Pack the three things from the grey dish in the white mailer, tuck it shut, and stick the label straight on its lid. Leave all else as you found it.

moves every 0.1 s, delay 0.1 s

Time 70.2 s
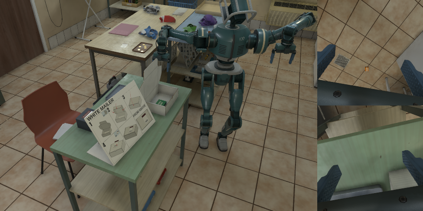C538 R501748683494599487592500460102e513706764 L696708636500600500600500493110e747656691

B492472501
B493476500
B494480500
B496485500
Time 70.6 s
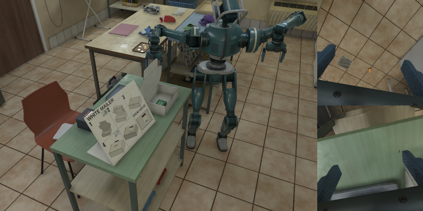C538 R488748687494599487592500460102e501706768 L683708641500600500600500494110e735656695

B497490501
hold
hold
hold
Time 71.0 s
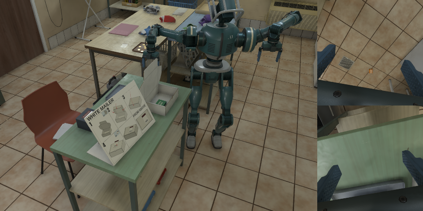C538 R484748689494599487592500460102e496706770 L679708642500600500600500494110e730656697

hold
hold
hold
hold
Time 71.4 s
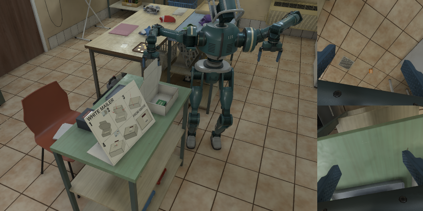C538 R484748689494599487592500460102e496706770 L679708642500600500600500494110e730656697

R496500493500497500500
R492501485501493500500
R487501477501490500500
R483501470501487500500
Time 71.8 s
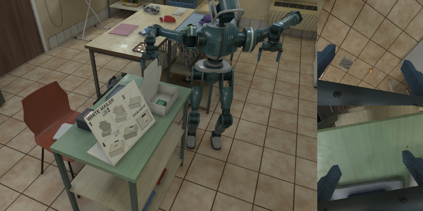C538 R481748683496599488595500469102e492705764 L679708642500600500600500494110e730656697

R481502464502484500500
R478502459502481500500
R477502455502480500500
R478501454501479500473
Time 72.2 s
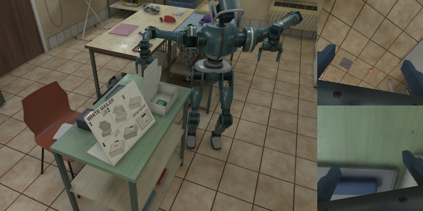C538 R473749667499599490600500493102e485703750 L679708642500600500600500494110e730656697

R480501454501477500500
R481502455501476501500
R483502456500477501500
R485502458500477501500
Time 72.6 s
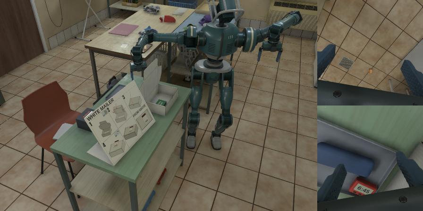C538 R465750647503600492596500528079e479702728 L679708642500600500600500494110e730656697

R487502460500477501500
R488502461500477501500e506498454 Le500500500
R489501466500480501500e508496458
R490500471499484501500
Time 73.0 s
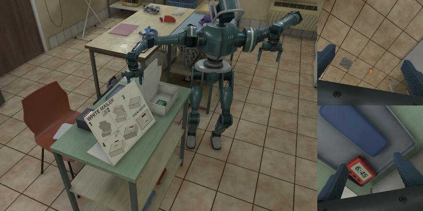C538 R460751629505600495581499559075e481702706 L679708642500600500600500494110e730656697

R492501478499488501500
R494500485500491501500
R497500492
hold
